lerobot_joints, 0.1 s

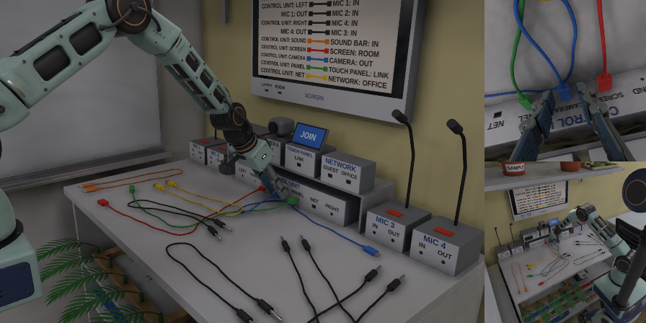R joints -15 54 -8 84 -5 7 17, 755 95 862, 58 0 -82, 0 100 0, 36. Torso joints 368. Base. Camera -4 -707 1309, 59 74 -32, 78 -62 0
{"j1.pos": -14.5, "j2.pos": 54.1, "j3.pos": -7.6, "j4.pos": 84.1, "j5.pos": -5.0, "j6.pos": 7.3, "j7.pos": 16.5, "grip.pos": 26, "t1.pos": 368.1, "forward.pos": 0.0, "left.pos": 0.0, "turn_left.pos": 0.0}

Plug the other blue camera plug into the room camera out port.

{"j1.pos": -14.5, "j2.pos": 53.9, "j3.pos": -7.6, "j4.pos": 84.3, "j5.pos": -5.0, "j6.pos": 7.3, "j7.pos": 16.5, "grip.pos": 26, "t1.pos": 368.1, "forward.pos": 0.2, "left.pos": 0.0, "turn_left.pos": 0.0}
